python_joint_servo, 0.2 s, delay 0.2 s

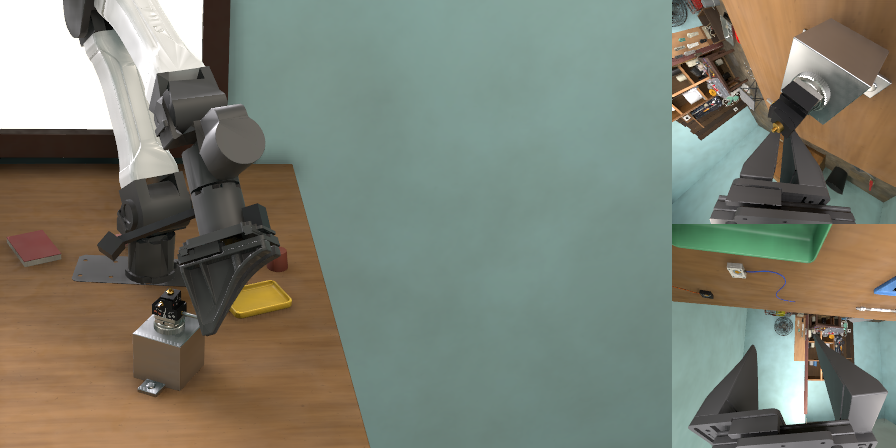R joints -15 -47 141 37 68 -33, 296 -319 140, 77 18 -61, -38 90 -20, 75. L joints -32 -36 150 23 84 48, 305 393 80, 64 28 -72, -77 31 -56, 7. Camera 1346 465 758, -89 5 -46, 2 100 7
right.servo_j([-0.255, -0.814, 2.463, 0.645, 1.193, -0.574])
right.gripper.move(0.075)
left.servo_j([-0.551, -0.631, 2.617, 0.395, 1.473, 0.833])
left.gripper.move(0.007)

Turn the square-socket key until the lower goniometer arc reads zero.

left.servo_j([-0.801, -0.721, 2.872, 0.027, 1.066, 0.933])
left.gripper.move(0.032)
